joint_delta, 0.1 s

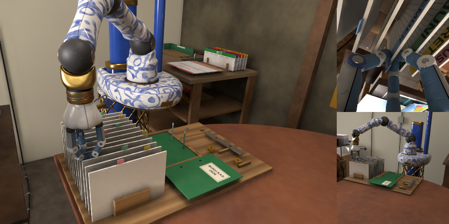R joints 54 56 24 66 -22 62 -29, 511 -385 161, 1 0 -100, 100 0 1, 1, tips 0 -11 146, 7 5 145, -5 4 146. Torso joints 549. Base. Camera 1071 -517 524, -77 51 -39, 53 84 6

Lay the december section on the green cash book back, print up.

R499474504503508522501504t500516491i483490488m517488487 B500500500
